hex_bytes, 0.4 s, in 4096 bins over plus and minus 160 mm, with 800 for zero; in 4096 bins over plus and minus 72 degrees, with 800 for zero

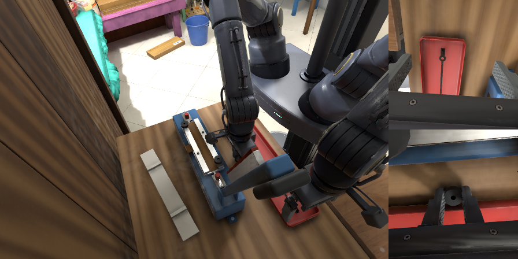R 78 646 415, 1 100 0, -36 0 93, 22. L 207 534 206, 0 100 0, -94 0 -35, 110. Base. Camera 666, -8 76 64, 99 10 0

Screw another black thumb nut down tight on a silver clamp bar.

7FB8005B1802806689E3B800800800800800800000800800800
